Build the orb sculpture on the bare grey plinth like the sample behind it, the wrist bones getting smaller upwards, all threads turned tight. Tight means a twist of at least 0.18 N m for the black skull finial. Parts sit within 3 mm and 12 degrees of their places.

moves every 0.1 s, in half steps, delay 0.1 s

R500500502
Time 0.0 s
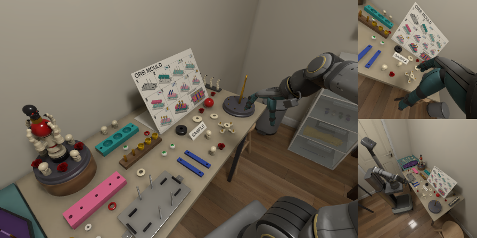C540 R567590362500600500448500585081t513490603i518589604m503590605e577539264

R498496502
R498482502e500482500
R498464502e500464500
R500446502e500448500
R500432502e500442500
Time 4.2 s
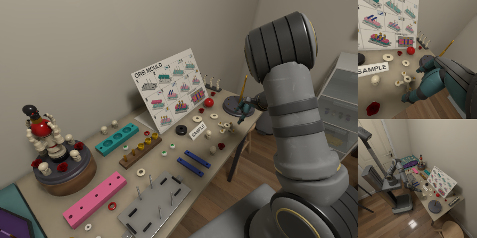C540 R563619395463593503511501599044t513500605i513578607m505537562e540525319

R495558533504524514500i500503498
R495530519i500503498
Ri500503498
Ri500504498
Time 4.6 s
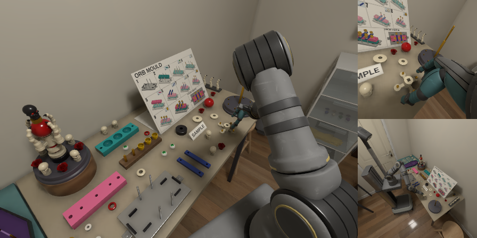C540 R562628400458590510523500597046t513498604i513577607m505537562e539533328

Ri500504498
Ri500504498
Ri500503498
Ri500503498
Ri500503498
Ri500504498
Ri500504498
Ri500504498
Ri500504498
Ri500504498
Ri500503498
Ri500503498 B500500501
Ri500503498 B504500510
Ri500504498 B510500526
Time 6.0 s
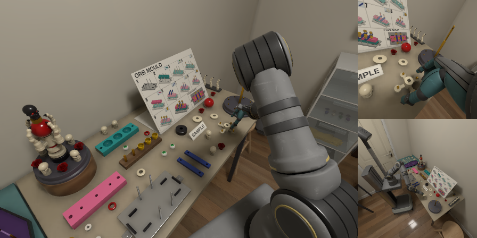C540 R562628400457590510523500597046t513498604i513577607m505537562e539534328

R498500502i500504498 B518501544
Ri500504498 B523502557
Ri500503498 B527502566
Ri500503498 B527502568
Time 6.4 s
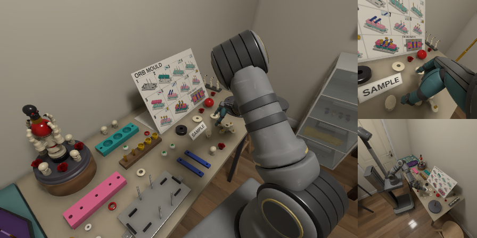C540 R540628405456590505511500599046t513498604i513577607m505537563e529534330

Ri500503498 B525502563
Ri500504498 B521501552
Ri500504498 B515500536
Ri500504498 B507500518
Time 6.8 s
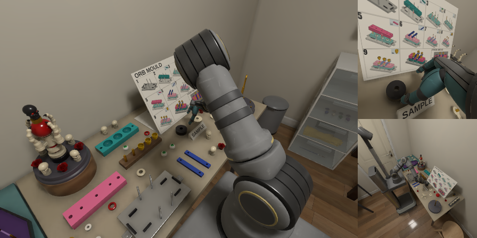C540 R512628407456590497494500600046t513498604i513577607m505537563e513534331

Ri500504498
Ri500503498
Ri500503498
Ri500503498
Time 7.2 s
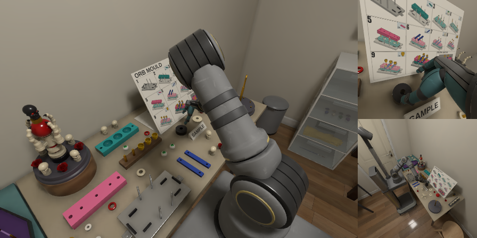C540 R509628406456590497492500600046t513498604i513577607m505537563e510534331

Ri500504498
Ri500504498
Ri500504498
Ri500504498
Ri500504498
Ri500503498
Ri500503498
Ri500503498
Ri500504498
R498510498i500504498
R491532497i500504498
R485558494i500503498
R481580493i500503498
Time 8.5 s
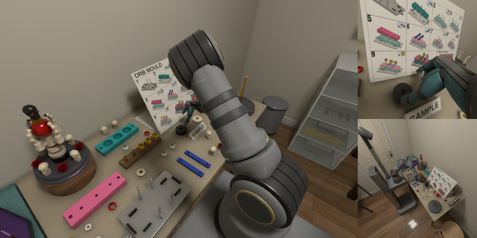C540 R509630406456590497492500600046t513498604i513577607m505537563e510534331

R483588493i500503498
R489582494i500504498
R495564497i500504498
R498538498i500504498
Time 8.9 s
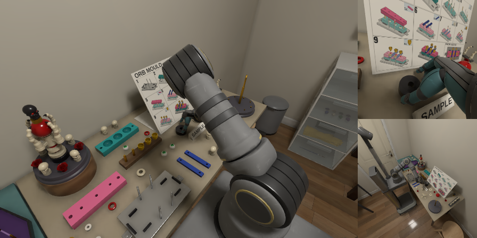C540 R506642405456590496492500600046t513498604i513577607m505537563e506543336

Ri500504498
Ri500504498
Ri500503498
Ri500503498
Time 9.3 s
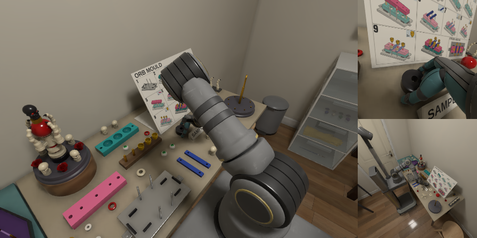C540 R506647405456590497492500600046t513498604i513577607m505537563e505546338

Rt500503500i500506498
Rt500508500i500501498
Rt500512500i500496498
Rt500511500
Rt500504500i500492499
Rt500499500i500498500
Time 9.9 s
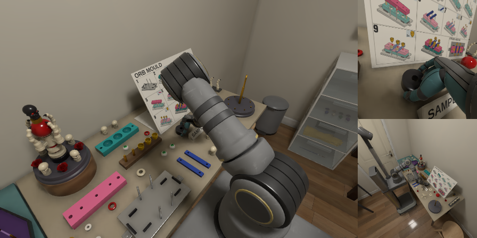C540 R506647405456590497492500600035t513508604i513574605m505537563e505546337

Rt500507500i500491501m500500498
Rt501516499i501485500m500500497
R500496502t501520498i501482499
R502478502t501520497i501482498m500500497
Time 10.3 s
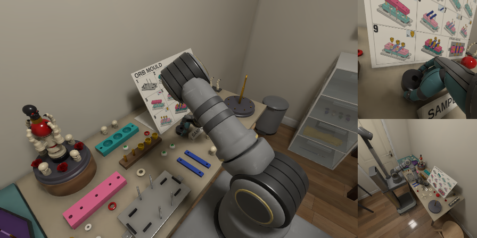C540 R506647405456590497492500600034t513508605i513572606m505537561e505546337

R505450503i501481498m500500497
R518410511500502500500
R531378519500506500500m500500497
R549352529500510500500
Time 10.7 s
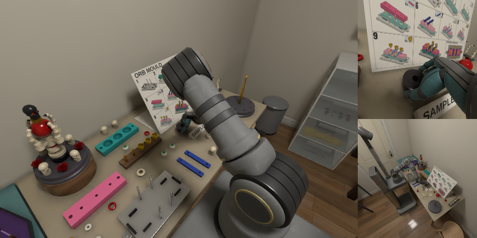C540 R506641406456590497492500600032t513510605i513572606m505537557e506542336

R560338535500512500500e551416450
R575336543500516500500m500500498e550430454
R587342551500522500500e543448463
R604358561500528500500e536468482
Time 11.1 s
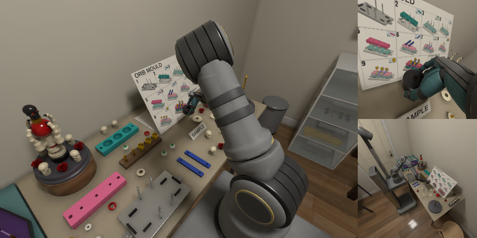C540 R514617411456590499498500600032t513510604i513572606m505537555e514529328

R620376569500536500500m500501498e529488504
R635402578500542500500e523510531
R645428585500548500500e522530551
R652456592500550500500e527548569
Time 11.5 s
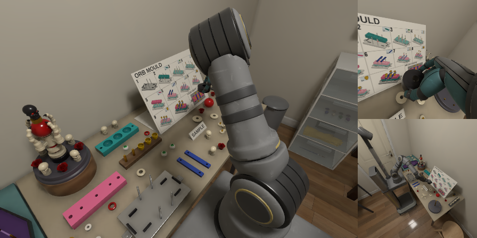C540 R532597421457590507515500599033t513510604i513572606m505538553e519525327

R656478593500552500500e536562579
R660494595500552500500e550576587
R660506595500550500500
R652512592502546500500
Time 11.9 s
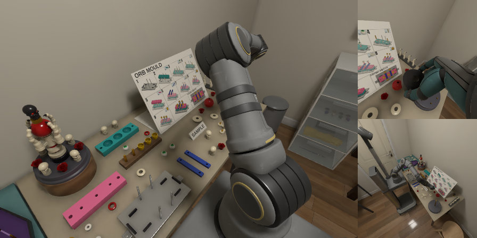C540 R556591436460590518541500591033t513510604i513572606m505538552e524534339

R638518584502538500500
R610518568502530500500
R583516550502520500500
R549512531
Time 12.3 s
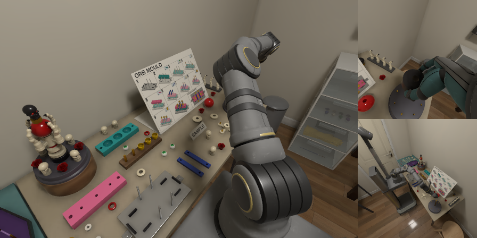C540 R579593450465590526561501580033t513510604i513572606m505538552e538547350

R525506516502506500500
hold
hold
hold
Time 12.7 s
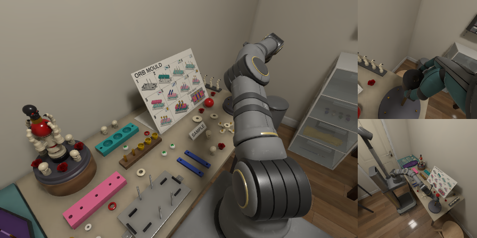C540 R586594454467590528565500576033t513510604i513572606m505538552e544553353

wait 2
R500502498502500498500
R500514498
R500532498
R500556500500500498500
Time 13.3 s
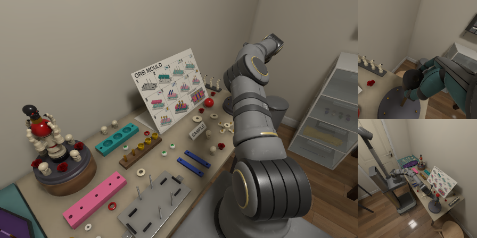C540 R586595454467590529565499576033t513510604i513572606m505538552e543553353

R498580500e491530509
R498600500
R498614500
R498620500
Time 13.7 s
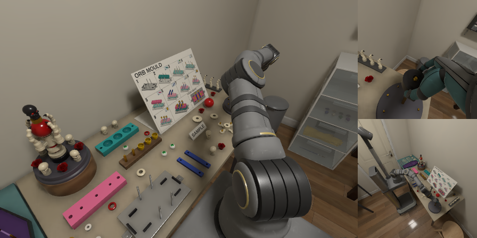C540 R586606454468590529565499576033t513510604i513572606m505538552e542556354

R500624498
R500622498
R500618498
R498598500
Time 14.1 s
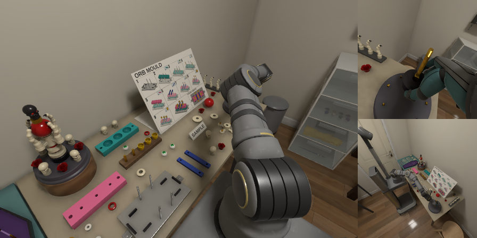C540 R586625454468590529565499576033t512510604i513572606m505538552e544564356

R500576500
R498544500
R500522500
hold
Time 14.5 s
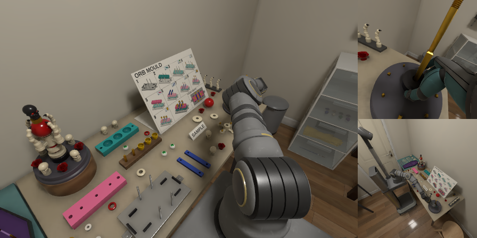C540 R586638454468590529565499576033t512510604i513572606m505538552e546571356

hold
hold
Rt501514499i501486499
Rt500505500i500495500
Rt500499500i500501500
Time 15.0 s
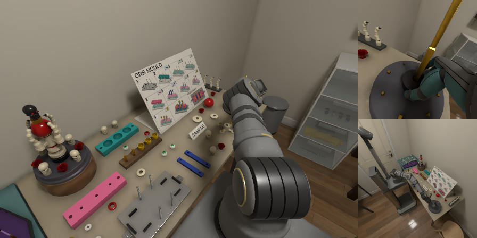C540 R586639454468590529565499576033t512509604i513572606m505538552e547572356

R498498498t500499500i500501500
Rt500499500i500502500
Rt500498500i500502500
Rt500493500i500506500m500500502
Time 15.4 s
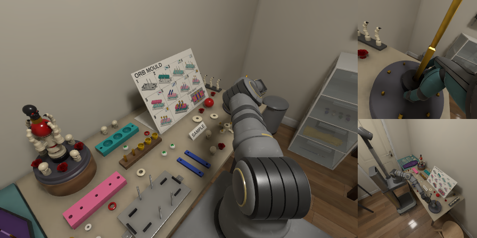C540 R586639454468590529565499576037t512507605i513574606m505538552e547571356

Ri500506500m500499505
Ri500503500
Ri500499500m500500505
R502496498m500500505
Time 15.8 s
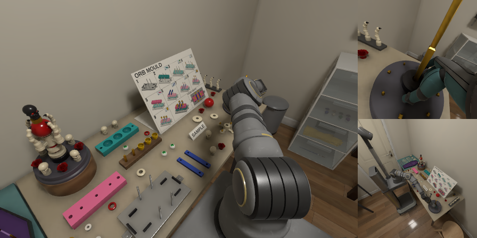C540 R586639454468590529565499576045t512501605i512580606m505537557e546571356

R513484490e496492501
R522466474m500500503
R523440450500496500500m500500502
R507422426498494498500
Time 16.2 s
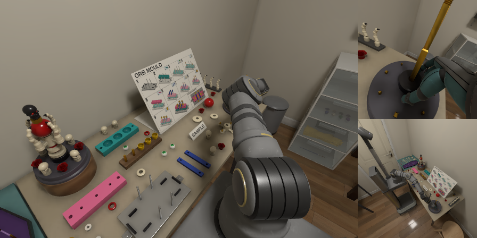C540 R588637452468590529565499576045t512500605i513578606m505537562e546570356

R460424409498488498500
R412438402496486499500e410378455
R368462407496482499500e399392447
R345480415495482497500e398410439
